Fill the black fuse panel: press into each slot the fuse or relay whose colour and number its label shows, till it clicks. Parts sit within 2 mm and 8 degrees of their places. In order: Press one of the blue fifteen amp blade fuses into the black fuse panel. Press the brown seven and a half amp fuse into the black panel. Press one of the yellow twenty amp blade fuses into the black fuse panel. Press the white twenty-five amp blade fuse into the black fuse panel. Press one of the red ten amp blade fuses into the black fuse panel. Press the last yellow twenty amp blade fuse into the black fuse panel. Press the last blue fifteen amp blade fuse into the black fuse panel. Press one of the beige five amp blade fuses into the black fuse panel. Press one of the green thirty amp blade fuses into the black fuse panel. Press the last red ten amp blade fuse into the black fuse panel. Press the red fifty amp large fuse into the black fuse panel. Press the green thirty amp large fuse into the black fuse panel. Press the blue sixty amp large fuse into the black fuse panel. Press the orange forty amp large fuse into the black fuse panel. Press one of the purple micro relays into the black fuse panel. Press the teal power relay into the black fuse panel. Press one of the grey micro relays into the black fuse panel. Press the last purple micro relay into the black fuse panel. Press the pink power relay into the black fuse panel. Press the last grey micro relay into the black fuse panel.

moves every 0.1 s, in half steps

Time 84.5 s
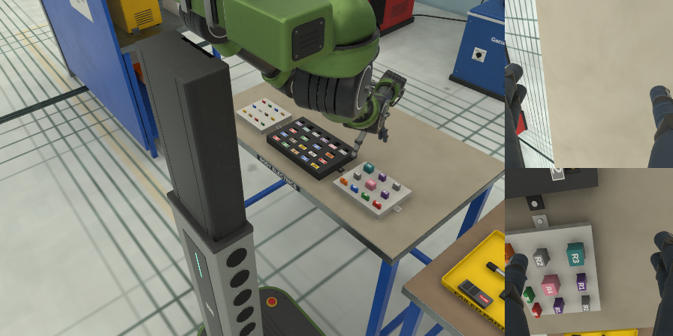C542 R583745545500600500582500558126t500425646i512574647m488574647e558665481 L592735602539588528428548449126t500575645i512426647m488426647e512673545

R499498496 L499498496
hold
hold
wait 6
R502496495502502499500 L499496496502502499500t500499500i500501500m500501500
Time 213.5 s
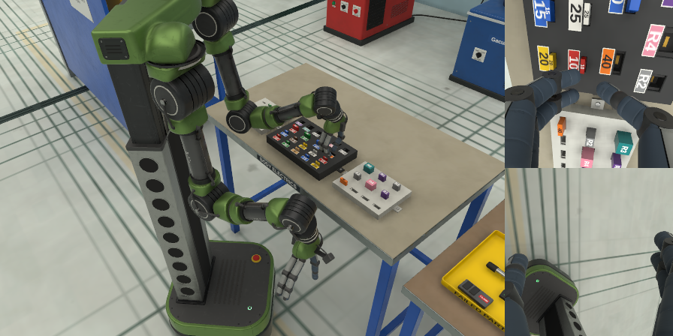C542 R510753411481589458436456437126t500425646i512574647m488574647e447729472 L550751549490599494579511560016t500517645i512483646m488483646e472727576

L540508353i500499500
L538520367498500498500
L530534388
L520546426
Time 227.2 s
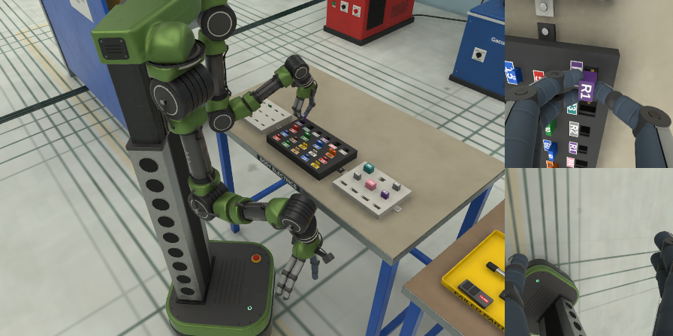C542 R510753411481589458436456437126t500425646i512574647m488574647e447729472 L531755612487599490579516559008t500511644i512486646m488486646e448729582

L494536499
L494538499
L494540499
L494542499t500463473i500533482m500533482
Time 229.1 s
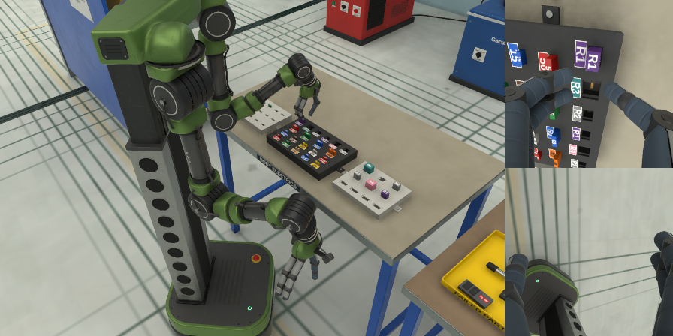C542 R510753411481589458435457437126t500425646i512574647m488574647e447729472 L535750606489599492579514559032t500525645i512476646m488476646e451729584

L577496386503500494500
L580500381503498494500t500501500
L580502379
L580502377
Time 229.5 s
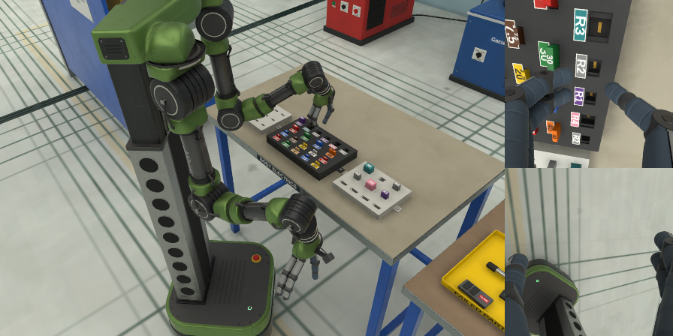C542 R510753411481589458436456437126t500425646i512574647m488574647e447729472 L547750588491599494579511560033t500526645i512475646m488475646e460729585

L580504377
L580504379
L580504379
L580502379
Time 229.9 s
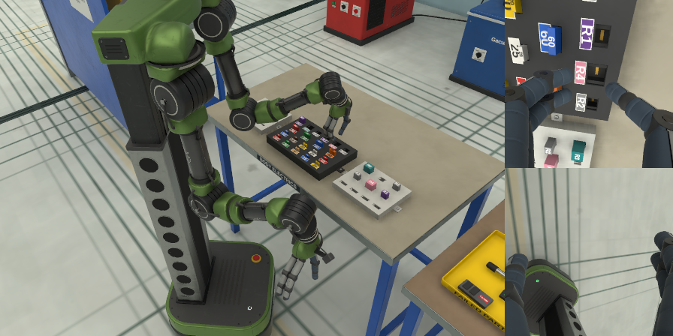C542 R510753411481589458436456437126t500425646i512574647m488574647e447729472 L560750569491599494579511560033t500526645i512475646m488475646e474727580

L580502379
L580502379
L582502379
L579504383
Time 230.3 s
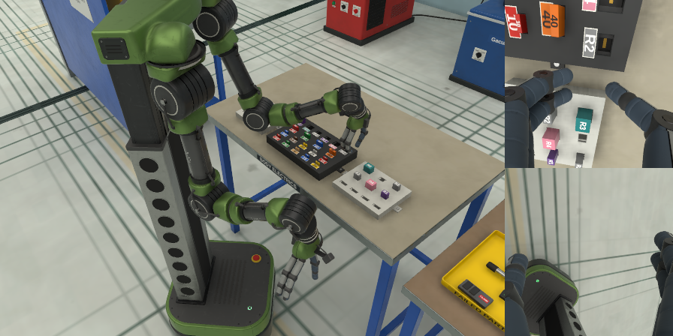C542 R510753411481589458436456437126t500425646i512574647m488574647e447729472 L573751550491599494579511560033t500526645i512475646m488475646e488723572

L569516395
L557532415
L535546446
L517550473
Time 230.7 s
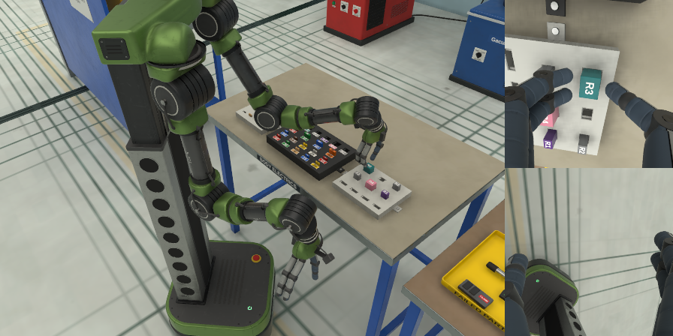C542 R510753410481589458436457437126t500425646i512574647m488574647e447729472 L583755535491599494579511560033t500526645i512475646m488475646e497717565

L503538493
hold
hold
hold
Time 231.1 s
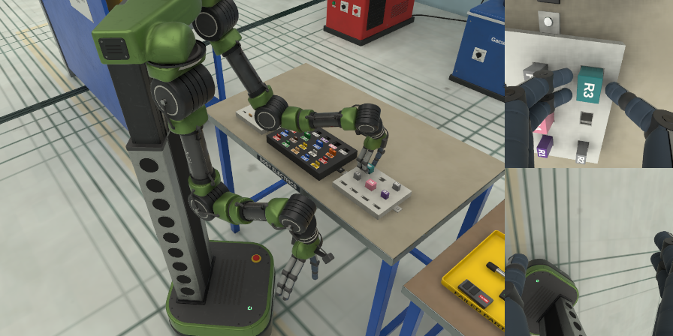C542 R510753411481589458436457437126t500425646i512574647m488574647e447729472 L583760534491599494579511560033t500526645i512475646m488475646e497717565

hold
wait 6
L499498504
Lt500497500i500504500m500503500
Lt500496500m500504500
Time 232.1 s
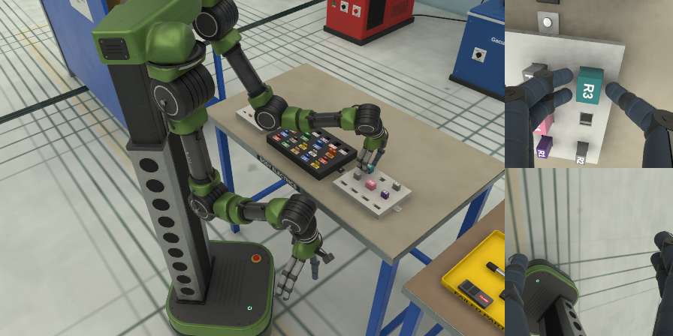C542 R510753411481589458436457437126t500425646i512574647m488574647e447729472 L583760534491599493579511560032t500526645i512476646m488476646e497717565

Lt500496500i500505500m500504500
Lt500496500i500505500m500504500
Lt500496500i500504500m500504500
Lt500496500i500505500m500504500
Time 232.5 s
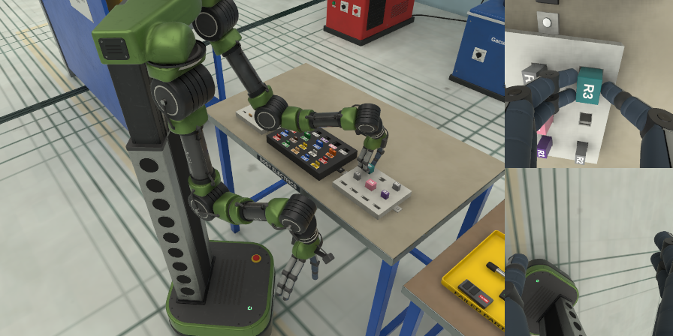C542 R510753411481589458436457437126t500425646i512574647m488574647e447729472 L583760535491599493579511560022t500521645i512481647m488480646e497717565

Lt500501500i500499500m500504500
Lt500485494i500512496m500511496
Lt500470484i500524489m500523490
Lt500460473i500533482m500532483
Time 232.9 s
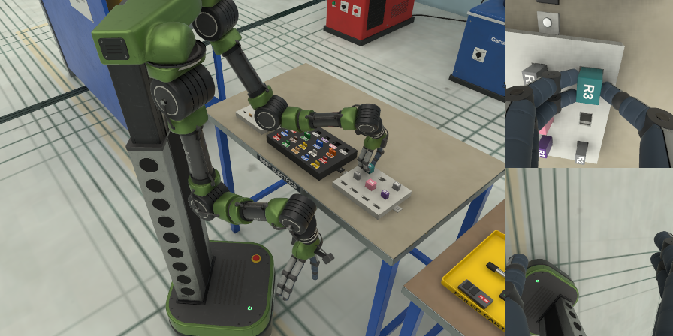C542 R510753411481589458436457437126t500425646i512574647m488574647e447729472 L583760534491599493579511560018t500518644i512483646m488483646e497717565

L498496502t500462475
L498478502i500534482m500533483
L498458502t500464477
L495434507
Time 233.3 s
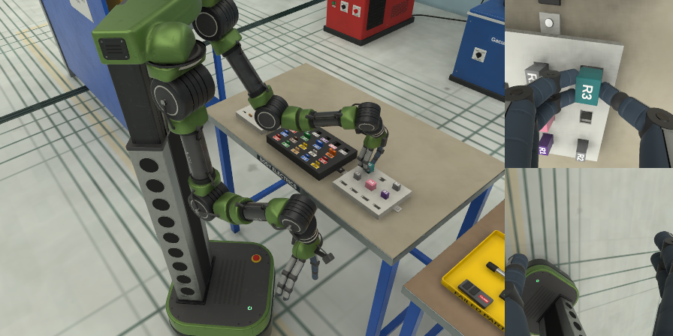C542 R510753411481589458436457437126t500425646i512574647m488574647e447729472 L583758535491599493579511560017t500516643i512483646m488482646e498717565

L486422518
L467430547
L447448577500500502500
L429470605497500504500
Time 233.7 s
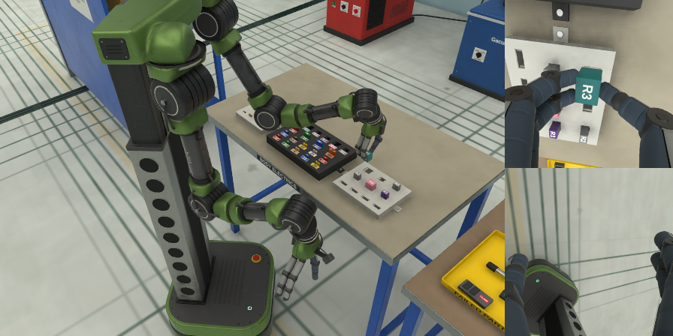C542 R510753410481589459436457437126t500425646i512574647m488574647e447729472 L580747540492599493579511560017t500516643i512483646m488482646e496718567

L418484619497500506500
L415494624
L413498626497502506500
L413500626
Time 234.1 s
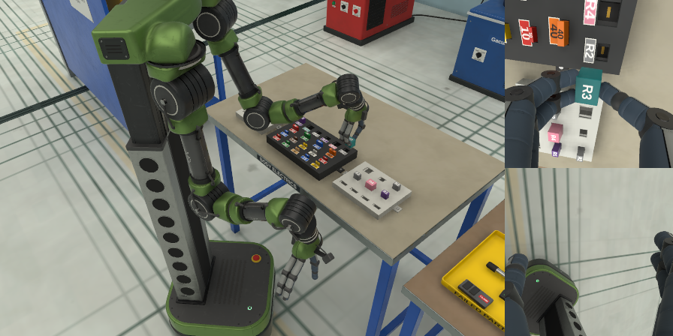C542 R510753411481589458436457437126t500425646i512574647m488574647e447729472 L568745558490599492579513560017t500516643i512483646m488482646e485724576

L411498626
L411498626
L411498626
L413498626
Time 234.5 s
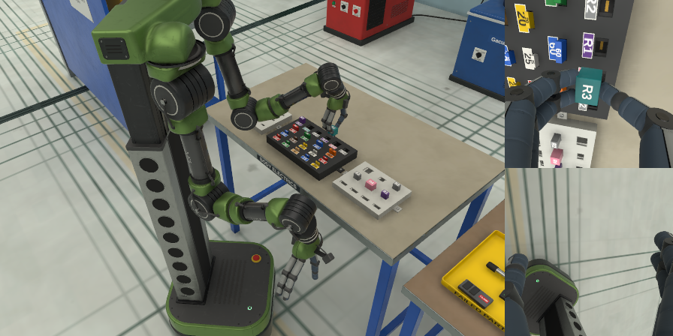C542 R510753411481589458435457437126t500425646i512574647m488574647e447729472 L554745578489599491579515559017t500516643i512483646m488482646e471728583

L413500624
L416506618t500464478m500533482
L423516607
L443532577
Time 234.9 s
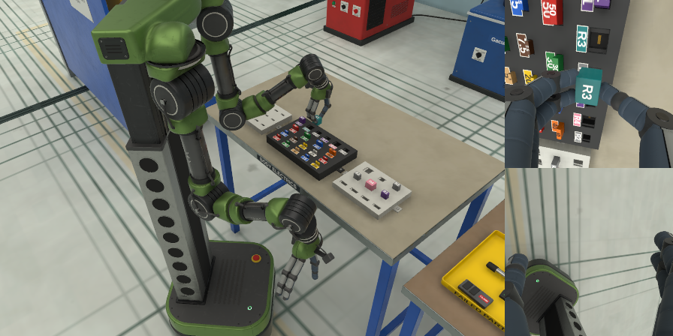C542 R510753411481589458436457437126t500425646i512574647m488574647e447729472 L542746596488599491579515559017t500516643i512483646m488482646e459729585

L467544547
L484538519
hold
hold
